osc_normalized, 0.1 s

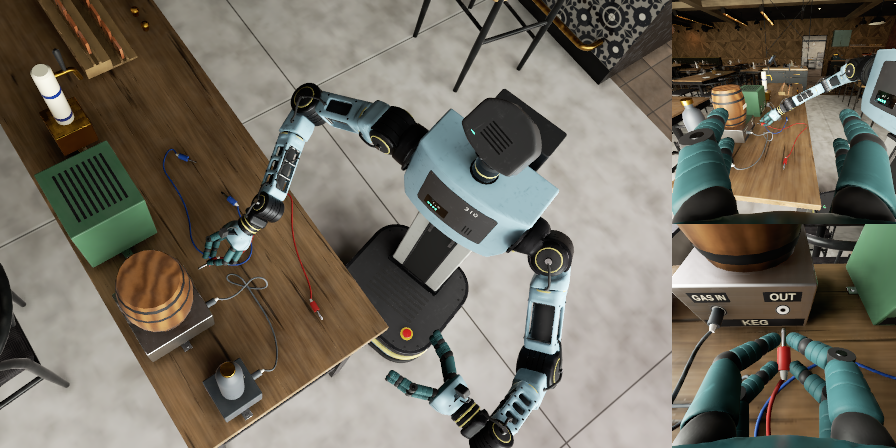R 527 -429 69, 76 -21 -61, -26 -97 0, 5, tips 18 -11 131, 19 10 131, -19 13 132, -19 -13 132. L 472 141 406, -15 -99 -7, -99 15 -2, 112, tips 19 66 131, 19 -66 131, -19 -66 131, -19 66 131. Base. Camera 869 61 1683, -37 -17 -91, -64 76 12

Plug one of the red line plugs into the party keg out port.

[0.027, -0.009, -0.001, 0.003, 0.010, 0.000, 0.91, 0.000, 0.000, 0.000, 0.000, 0.000, 0.000, 0.000, -0.007, -0.006, 0.000, 0.000, 0.000, 0.000, 0.000, 0.000, 0.000, 0.000, 0.000, -1.00, 0.000, 0.000, 0.000, 0.000, 0.000, 0.000, 0.000, 0.000, 0.000, 0.000, 0.000, 0.000, 0.000, 0.000, 0.000]
